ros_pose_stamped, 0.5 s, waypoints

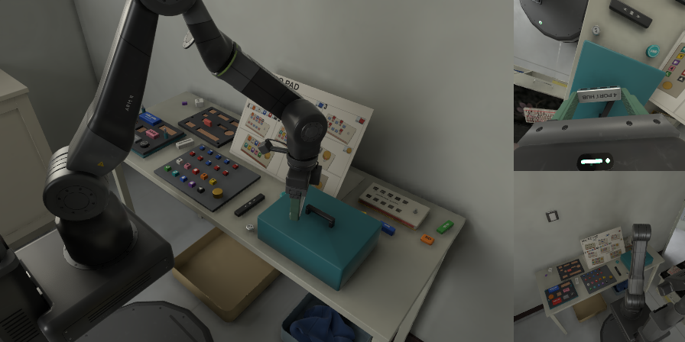R 434 -288 134, -1 0 -100, 89 45 -1, 79. Base. Camera -116 -669 759, 57 54 -62, 68 -73 -1
pose: {position: {x: 0.4338, y: -0.2878, z: 0.1337}, orientation: {x: -0.525, y: -0.851, z: 0.003, w: 0.002}}
gripper: {position: 0.0789}
base: {forward: 0.0000, left: 0.0000, turn_left: 0.000}

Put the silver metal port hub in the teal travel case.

pose: {position: {x: 0.4594, y: -0.0886, z: 0.1160}, orientation: {x: -0.377, y: -0.926, z: -0.001, w: 0.000}}
gripper: {position: 0.0691}
